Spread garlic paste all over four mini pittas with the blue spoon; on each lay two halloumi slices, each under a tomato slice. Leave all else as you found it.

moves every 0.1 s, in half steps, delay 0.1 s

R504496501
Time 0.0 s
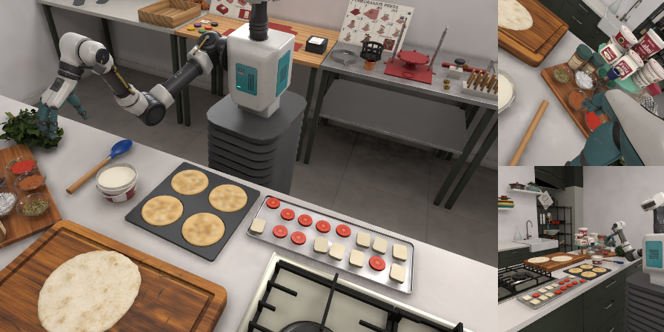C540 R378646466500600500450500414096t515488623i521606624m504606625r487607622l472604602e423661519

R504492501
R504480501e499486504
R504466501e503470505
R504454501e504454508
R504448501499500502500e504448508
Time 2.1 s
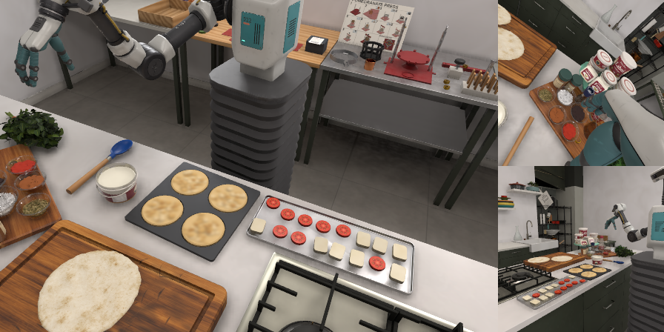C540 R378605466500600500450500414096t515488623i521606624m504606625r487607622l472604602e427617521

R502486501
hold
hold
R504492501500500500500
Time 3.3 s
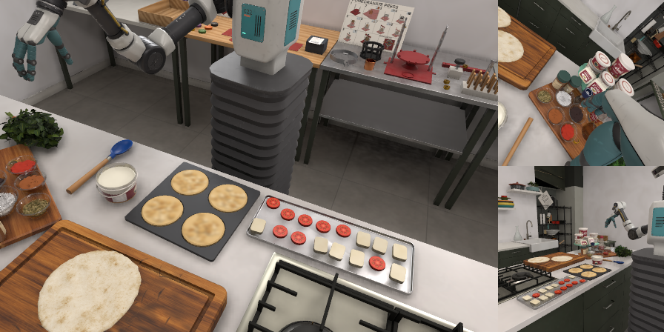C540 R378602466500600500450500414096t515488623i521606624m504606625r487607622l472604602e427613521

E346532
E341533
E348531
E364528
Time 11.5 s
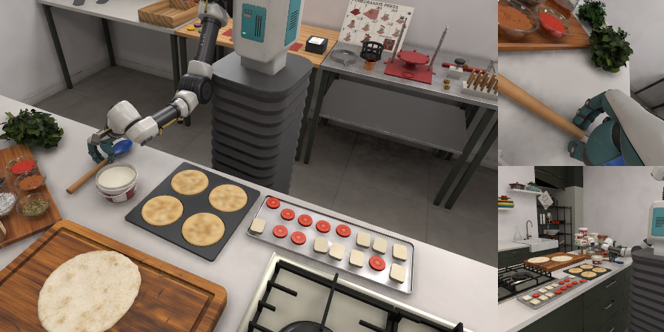C540 R394684472500600500408500540025t515526624i524565626m506566625r490540566l479539560e465644527

Rt500505500i500494500m500495500
Rt500505500i500494500m500495500
Rt500501500i500499500m500495500
Rt500502499i500498499m500499499
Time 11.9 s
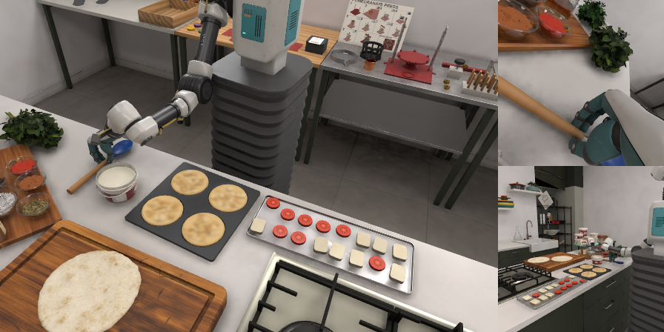C540 R394684472500600500408500540015t515530625i524559626m506560626r490540566l479539560e465644527

Rt501513496i499493497m500495497r500500498l500500499
R503498499t502522492i498489496m500492495r500500497l500500497
Rt503527490i497487495m500489495
Rr500500497l501500497
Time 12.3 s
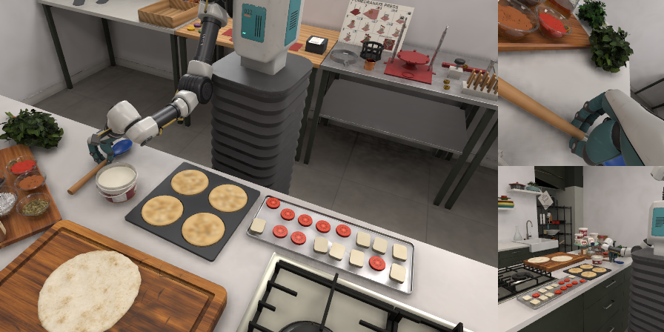C540 R394685472500600500408500540013t515531624i524558625m506559625r490540565l479539558e465644527

Rm499489495r500500497l501501498
R502486501l501501498
R502472501i498487495r500500497l500500498
R502448501
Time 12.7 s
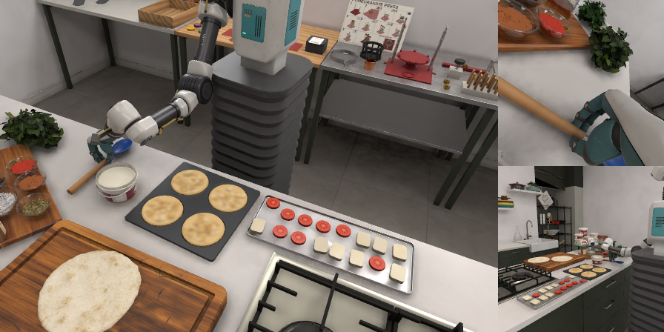C540 R394683472500600500408500540012t515532624i524558625m506559625r490540561l479540555e465644527

R504426500r500501497l500500498
R501406503498498499500
R495398509497494501500
R483408520493488500500r500501498l500501498
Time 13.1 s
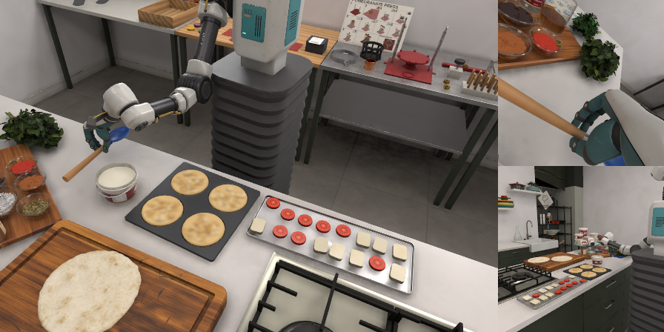C540 R394671472500600499408500540012t515532624i524558625m506559625r490541558l479540553e464642525

R471426532487478502500
R463448541483470501500
R459464545483468501500r500501499l500501499
R459474545483466501500
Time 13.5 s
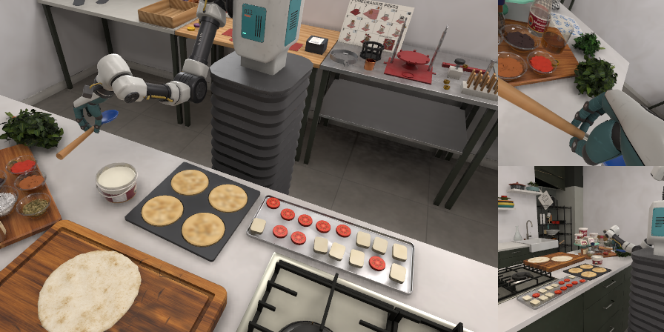C540 R388655478500599490403503524012t515532624i524558625m506559625r490541556l478541551e459644529

R459480545480466502500
R460480543480468502500
R457480544480468502500
R457480544482466503500
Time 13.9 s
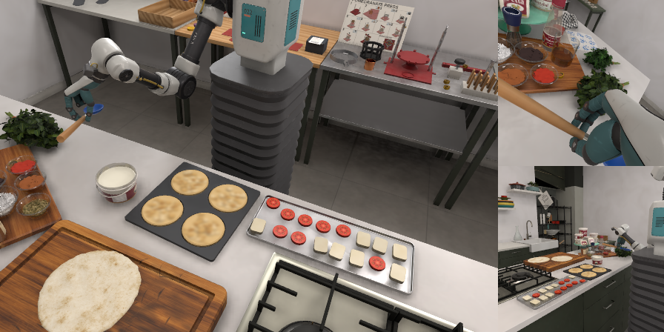C540 R378652486503597477400503500012t515532624i524558625m506559625r490542556l478542551e447648546

R459480545480466502500
R465482537483472501500
R476486528488480500500
R489490514493488500500
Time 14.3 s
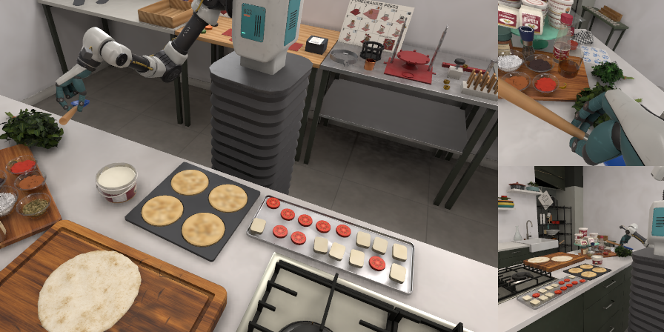C540 R370649494508594467402501478012t515532624i524558625m506559625r490542556l478542551e431645572

hold
hold
hold
hold
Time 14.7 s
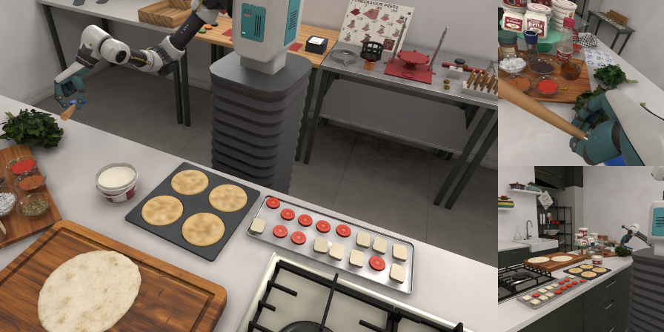C540 R369648495509593465403500475012t515532624i524558625m506559625r490542556l478542551e427642579

hold
hold
hold
R504494500
hold
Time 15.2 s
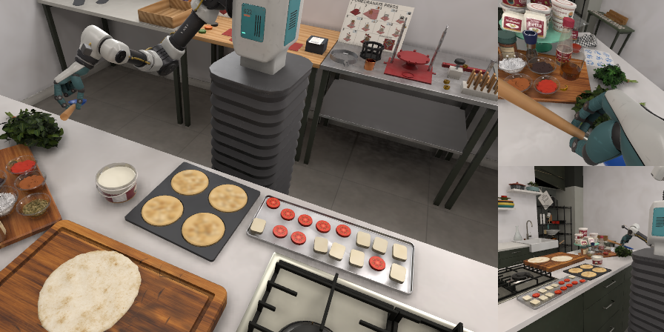C540 R369648495509593465403500475012t515532624i524558625m506559625r490542556l478542551e427642579

hold
hold
B500501501
B498507508
B495517520
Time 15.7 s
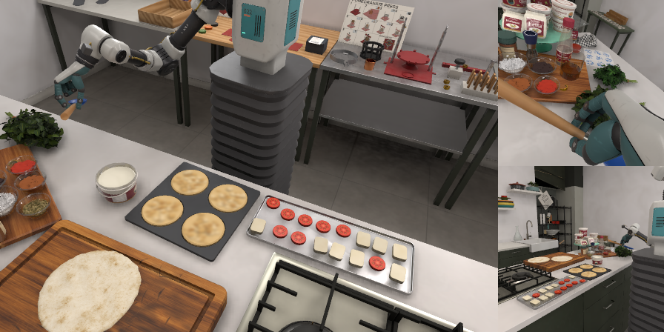C540 R369648495509593465403500475012t515532624i524558625m506559625r490542556l478542551e427641579

B491528534
B488539546
B485547556
B483552562
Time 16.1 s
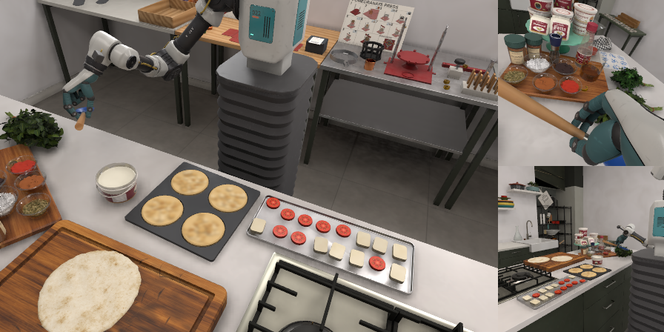C540 R381648484512593466405501468012t515532624i524558625m506559625r490542556l478542551e436642568

B481554566
B481554565
Rt504525491r499501500 B483551562
B485545555
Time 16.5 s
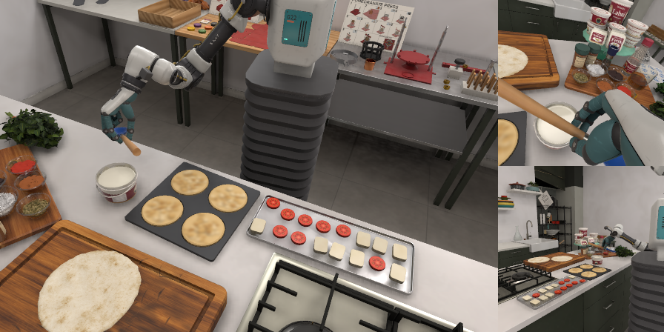C540 R420648455517593469412500452012t515532624i524558625m506559625r490542556l478542551e457642549

B488537545
R496498501499500498500 B491528534
R497498502 B495517521
hold
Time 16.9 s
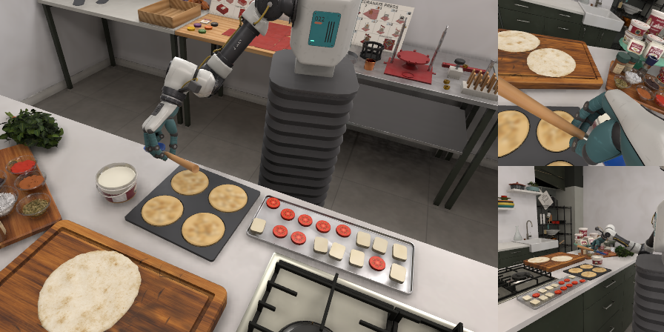C540 R456648437522593472421500439012t515532624i524558625m506559625r490543556l478542551e474641538

hold
hold
hold
hold
